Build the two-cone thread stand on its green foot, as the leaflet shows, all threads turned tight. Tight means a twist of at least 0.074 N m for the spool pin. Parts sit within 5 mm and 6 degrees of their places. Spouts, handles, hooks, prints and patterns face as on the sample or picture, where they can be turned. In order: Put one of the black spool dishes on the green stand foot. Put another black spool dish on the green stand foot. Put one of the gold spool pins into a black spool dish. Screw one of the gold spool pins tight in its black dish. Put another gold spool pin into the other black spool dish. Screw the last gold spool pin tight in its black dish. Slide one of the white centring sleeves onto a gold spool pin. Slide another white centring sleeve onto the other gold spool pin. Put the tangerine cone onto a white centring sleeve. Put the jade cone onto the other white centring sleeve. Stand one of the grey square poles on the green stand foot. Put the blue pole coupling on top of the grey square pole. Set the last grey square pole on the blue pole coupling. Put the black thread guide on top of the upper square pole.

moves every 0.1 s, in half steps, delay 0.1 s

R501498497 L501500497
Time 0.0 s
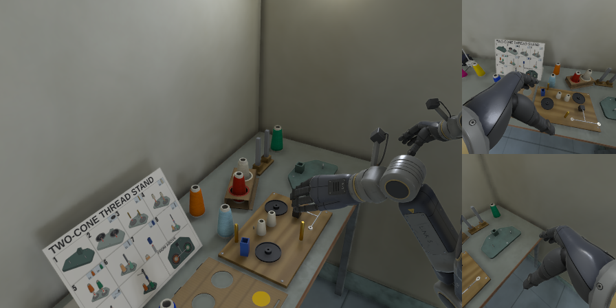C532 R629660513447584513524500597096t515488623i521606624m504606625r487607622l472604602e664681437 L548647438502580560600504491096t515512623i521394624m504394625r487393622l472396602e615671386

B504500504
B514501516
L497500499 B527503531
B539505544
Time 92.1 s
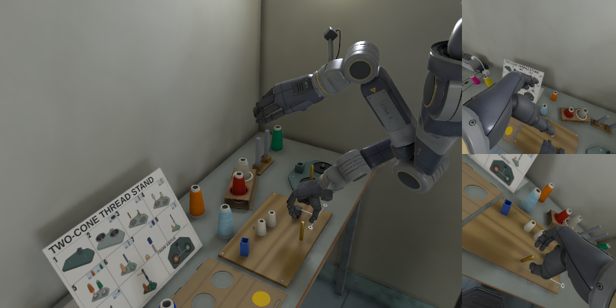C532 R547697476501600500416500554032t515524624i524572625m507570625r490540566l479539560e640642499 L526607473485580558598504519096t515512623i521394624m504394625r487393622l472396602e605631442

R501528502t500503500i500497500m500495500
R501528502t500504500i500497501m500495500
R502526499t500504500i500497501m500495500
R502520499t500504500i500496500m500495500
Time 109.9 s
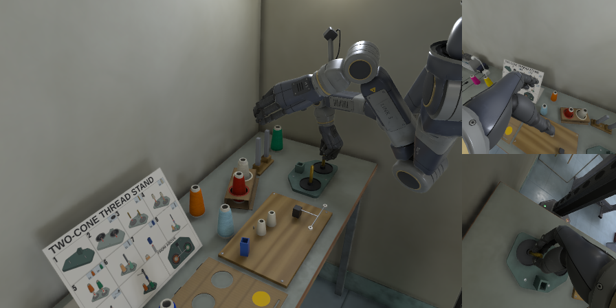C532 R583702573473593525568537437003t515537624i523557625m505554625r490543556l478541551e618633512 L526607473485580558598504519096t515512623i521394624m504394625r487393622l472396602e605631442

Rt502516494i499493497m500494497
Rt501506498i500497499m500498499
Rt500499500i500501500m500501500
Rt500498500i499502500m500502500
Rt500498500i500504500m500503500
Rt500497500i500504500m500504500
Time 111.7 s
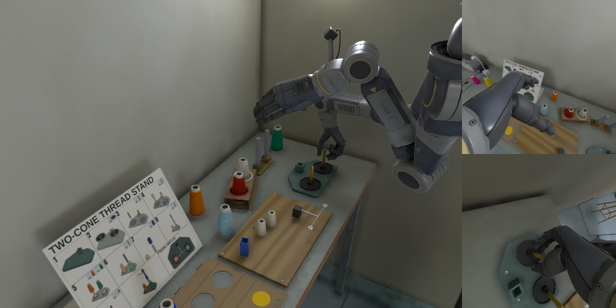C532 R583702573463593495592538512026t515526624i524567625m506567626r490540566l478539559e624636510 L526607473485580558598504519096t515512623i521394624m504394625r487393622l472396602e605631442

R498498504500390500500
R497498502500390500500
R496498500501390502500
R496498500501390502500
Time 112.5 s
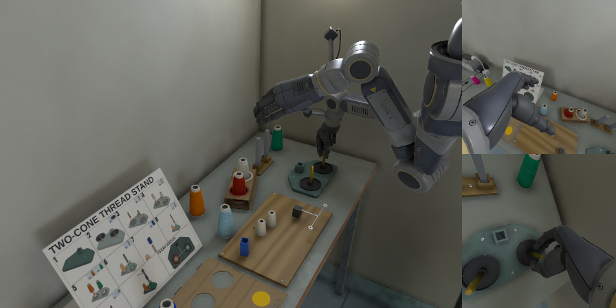C532 R583702573508592463480538590026t515526624i524567625m506567626r490540566l478539559e634640508 L526607473485580558598504519096t515512623i521394624m504394625r487393622l472396602e605631442

R496498493501390502500
R498498492501390502500
R498498492501390502500
R499498494500388500500
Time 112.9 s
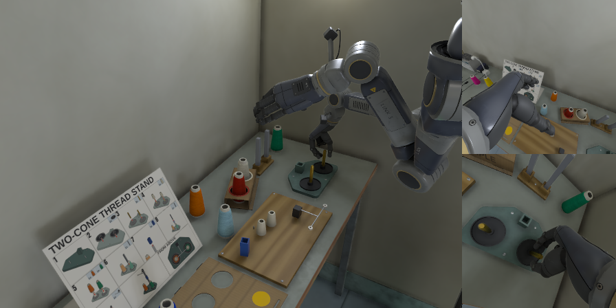C532 R583702573533593481420538547026t515526624i524567625m506567626r490540566l478539559e635639511 L526607473485580558598504519096t515512623i521394624m504394625r487393622l472396602e605631442

R500500493500388500500
R502498492501390502500
R504498491501390502500
R504498491500390500500
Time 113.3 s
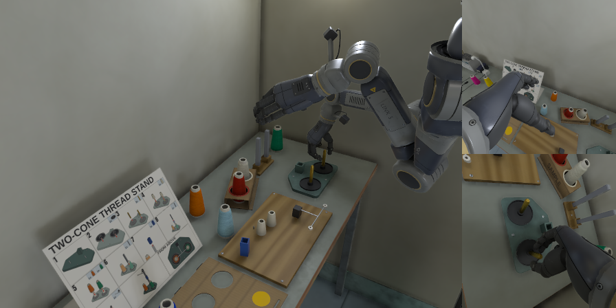C532 R583702573536593511412538472026t515526624i524567625m506567626r490540566l478539559e634637517 L526607473485580558598504519096t515512623i521394624m504394625r487393622l472396602e605631442

R505498493500390500500
R506498494500390500500
R507498496500390500500
R507498496500390500500
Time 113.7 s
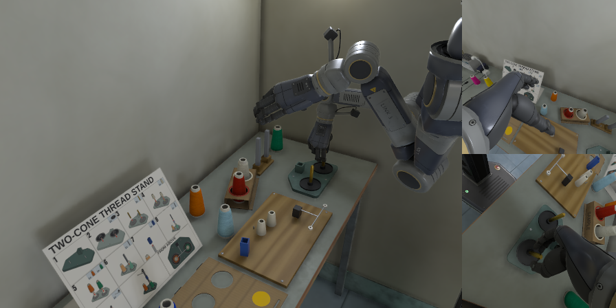C532 R583702572516593534461538416026t515526624i524567625m506567626r490540566l478539559e633634523 L526607473485580558598504519096t515512623i521394624m504394625r487393622l472396602e605631442

R508498498500392500500
R508498498500400500500
R504498500500410500500
R503498501500430500500
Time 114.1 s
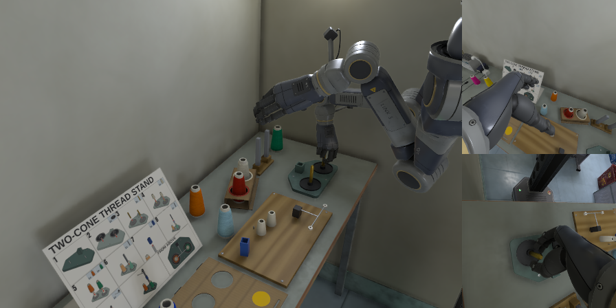C532 R583702572487593535531538413026t515526624i524567625m506567626r490540566l478539559e633633526 L526607473485580558598504519096t515512623i521394624m504394625r487393622l472396602e605631442

R503498501500452500500e507496512
R502498499500474500500
hold
hold
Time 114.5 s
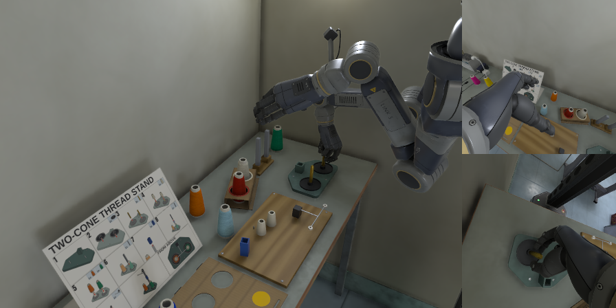C532 R583702572477593530557537427026t515526624i524567625m506567626r490540566l478539559e634632528 L526607473485580558598504519096t515512623i521394624m504394625r487393622l472396602e605631442

Rt500503500i500497500m500496500
Rt500505500i500495500m500494500
Ri500495500m500494500
Rt500504500i500495500m500494500
Rt500504500i500495500m500494500
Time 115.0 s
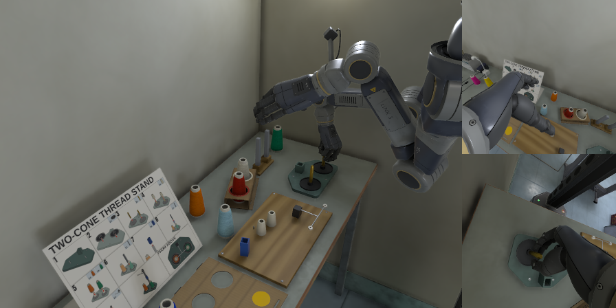C532 R583702572477593530557537427017t515530624i524563625m506562626r490540566l478539559e634632528 L526607473485580558598504519096t515512623i521394624m504394625r487393622l472396602e605631442

Rt500504500i500495500m500494499
Rt500504500i500495500m500499499
Rt500501500i500495500
Rt500504499i500498499m500496498
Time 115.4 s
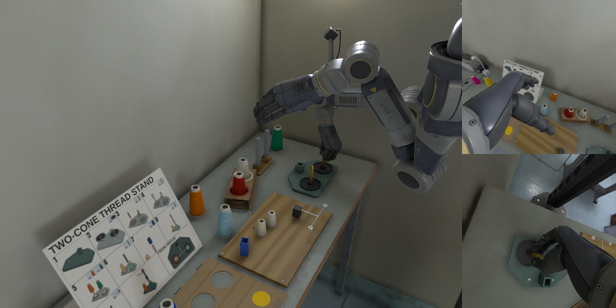C532 R583702572477593530557537426009t515534625i524558626m507558626r490540566l478539559e634632528 L526607473485580558598504519096t515512623i521394624m504394625r487393622l472396602e605631442

Rt501510497i499495498m499493498r500500498l501500498
R501498497500502500500t502513495i498494497m499491497r500500497
R499498498501524502500t502515495i498493497m499491496r500500497l501501497
R498498497501552502500m500493497r500500497
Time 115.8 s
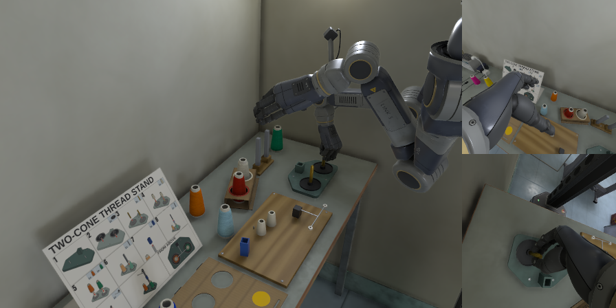C532 R583702572477593530556537426006t515535624i524557625m506556625r490540564l479539558e634632528 L526607473485580558598504519096t515512623i521394624m504394625r487393622l472396602e605631442

R497498495500580500500m500494497r500500497l501501498
R495498496500600500500r500500497l500500498
R495498496500608500500
R496498498502610499500t501513495r500501497l500500498
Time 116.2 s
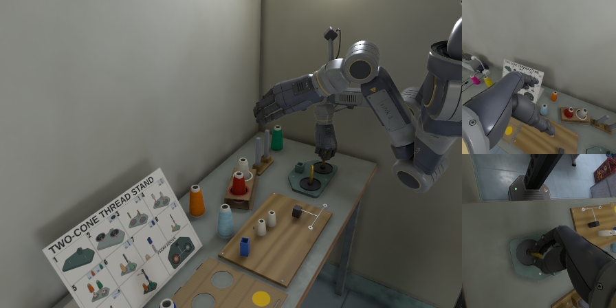C532 R583702572496593537508537408005t516536624i524557625m506555625r490540561l479540555e633632527 L526607473485580558598504519096t515512623i521394624m504394625r487393622l472396602e605631442

R495498499502610499500t501514495i498492497l500501498
R496498500501610502500t501516494i498491497m500493497r500501498l500501498
R497498499501610502500t501518493i498490496m500492496r500501498
R498498501502608499500t501517494m500493497l500501499
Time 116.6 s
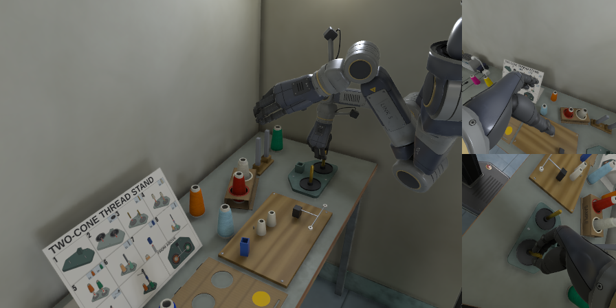C532 R583702573525593528438537431005t515536624i523557625m506555625r490541558l478541552e633635523 L526607473485580558598504519096t515512623i521394624m504394625r487393622l472396602e605631442

R498498501501608497500t501518493r500501499l500501499
R499498503502610499500t501519493i498489496m499492496r500501499
R501498502502610499500
R501498502500610500500r499501499
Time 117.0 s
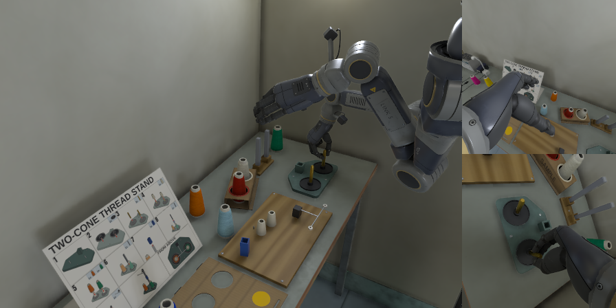C532 R583703573538593500407538499004t515536624i524557625m506554625r490542556l478542551e635638516 L526607473485580558598504519096t515512623i521394624m504394625r487393622l472396602e605631442

R502498503500610500500
R504498502501610497500
R505498501501610497500t501516494i498491496m501494497
R505498501500610500500t501514495i498492497m501495498
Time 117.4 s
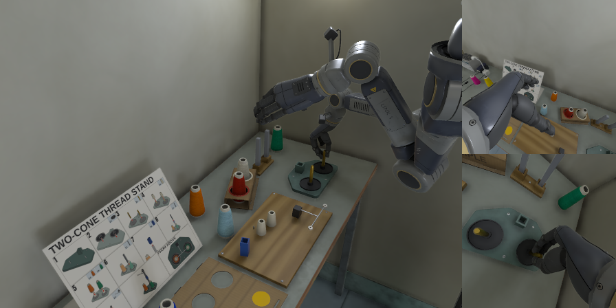C532 R583703573526593472437538568004t515537624i524556625m505554625r490543556l478542551e636639510 L526607473485580558598504519096t515512623i521394624m504394625r487393622l472396602e605631442

R506498499500610500500t501516494i498491496
R505498497499610498500t501518493i498490496m500494497
R505498497499610498500t501519493i497489496m499493497
R505498497500610500500i497489496
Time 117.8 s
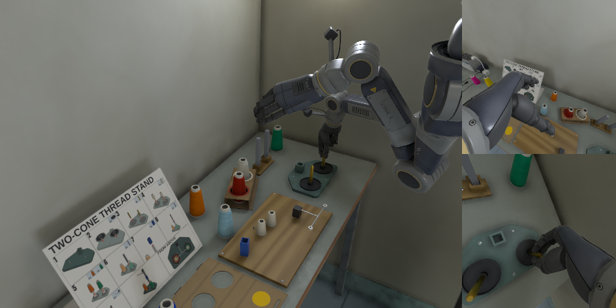C532 R583703573497593462507538592004t515536624i524557625m506554625r489543556l478542551e634640507 L526607473485580558598504519096t515512623i521394624m504394625r487393622l472396602e605631442

R504498495500610500500
R506498494498610501500
R505498493498610501500
R503498494497610499500
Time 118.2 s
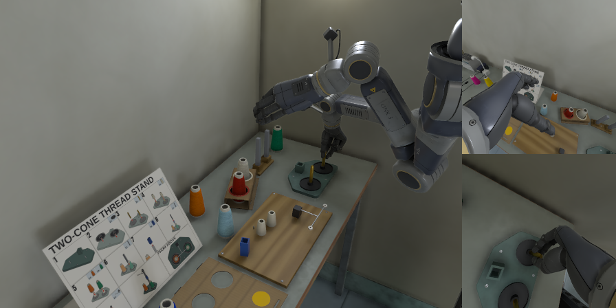C532 R583703573470593477573538558004t515536624i523557625m505554625r489543556l478542551e630639508 L526607473485580558598504519096t515512623i521394624m504394625r487393622l472396602e605631442

R502498492498610501500t501517493i498490496m501494497
R502498492500610500500t501515495i498491497m501496498
R500498493500602500500t501517493i498490496m500495497
R500498496500592500500t501519492i498489495m500494497
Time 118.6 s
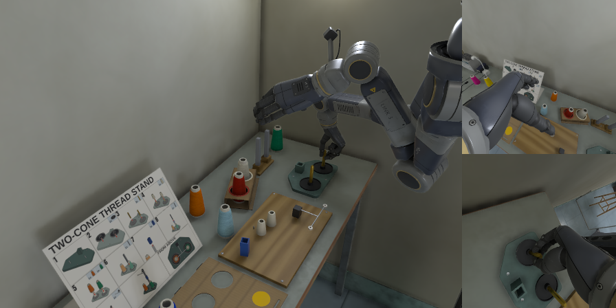C532 R583703572463593506592537485004t515536624i524557625m506554625r489543556l478542551e622636510 L526607473485580558598504519096t515512623i521394624m504394625r487393622l472396602e605631442

R500498496499570503500
R501498497501548502500t501519493
R502498496501526502500
R503498498
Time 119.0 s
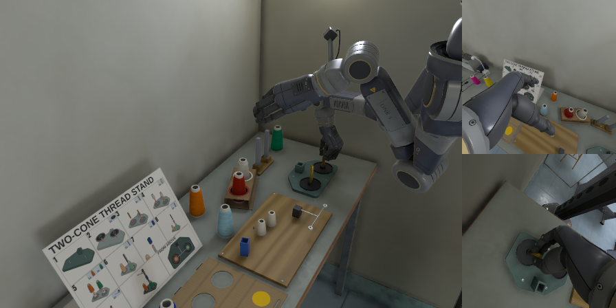C532 R583703572471593524571537440004t515536623i524556625m506554625r489543556l478542551e618633512 L526607473485580558598504519096t515512623i521394624m504394625r487393622l472396602e605631442

R503498498500502500500
hold
hold
Rt500516494i498491497m500495498
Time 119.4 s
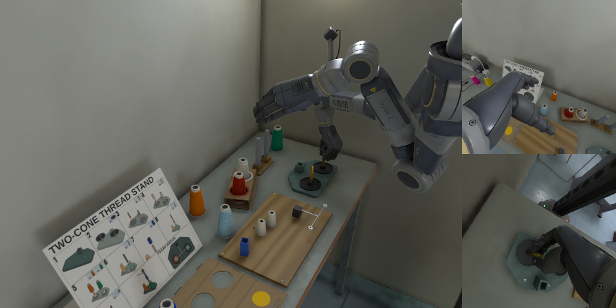C532 R583703572473593525568537437004t515536624i524557625m506554625r489543556l478542551e617633512 L526607473485580558598504519096t515512623i521394624m504394625r487393622l472396602e605631442

Rt500506498i499497499m500498499
Rt500499500i500501500m500501500
Rt500498500i500502500m500502500
Rt500497500i500503500m500504500
Rt500497500i500504500m500505500
Rt500492500i500508500m500513500r500499502l500500502
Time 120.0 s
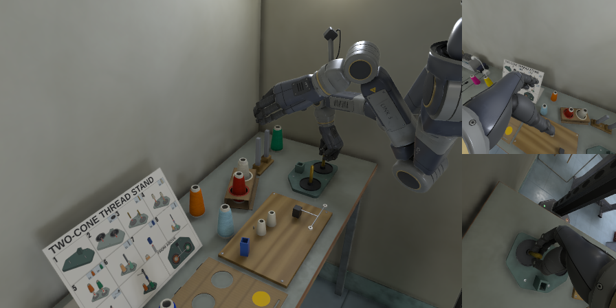C532 R583703572472593525568537437010t515533624i524559625m506557625r489543556l478542551e617633512 L526607473485580558598504519096t515512623i521394624m504394625r487393622l472396602e605631442

Rt500494500m500510500r500498506l501498505
Rr500499505l501497505
Rl501498505
R502498499500496500500r501498503l500500503
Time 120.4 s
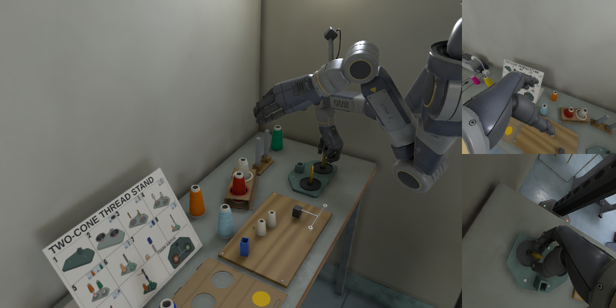C532 R583703572472593525568537437026t515526624i524566625m506568625r490541561l478539556e617633512 L526607473485580558598504519096t515512623i521394624m504394625r487393622l472396602e605631442

R502498499500474500500r501498504l500500502
R503498501501448502500r500499503l500500502
R504498502501422502500
R503498505500402500500r500501501l501500501
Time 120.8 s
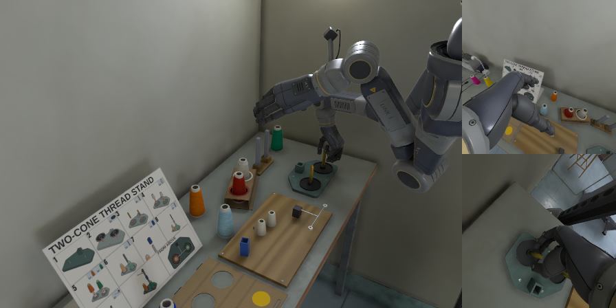C532 R583703572466593517582538458026t515526624i524567625m506568625r490540565l478539559e619634511 L526607473485580558598504519096t515512623i521394624m504394625r487393622l472396602e605631442

R501498506500394500500
R500498504500392500500
R498498504500392500500
R497498502500392500500
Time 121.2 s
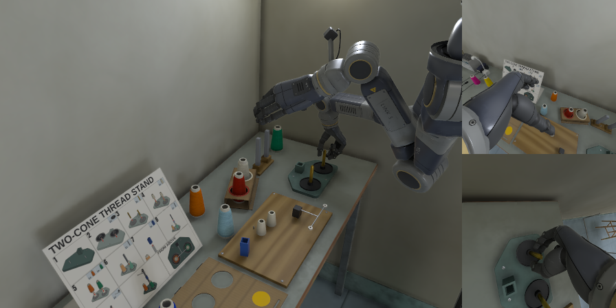C532 R583703573466593484584538538026t515526624i524567625m506568625r490540566l479539560e627638509 L526607473485580558598504519096t515512623i521394624m504394625r487393622l472396602e605631442

R497498502500392500500
R497498502501392502500
R496498500501392502500
R495498499500392500500
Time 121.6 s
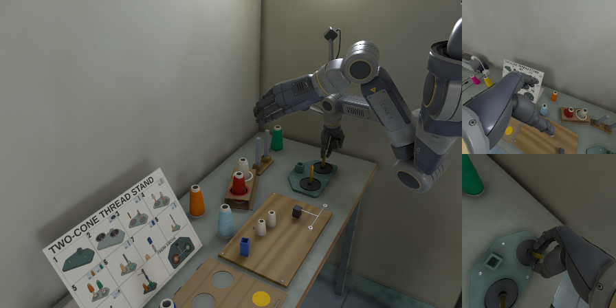C532 R583702573484592465539538584026t515526624i524567625m506568625r490540566l479539560e631639508 L526607473485580558598504519096t515512623i521394624m504394625r487393622l472396602e605631442

R495498499500392500500
R496498498500390500500
R495498496501390502500
R494498494501392502500
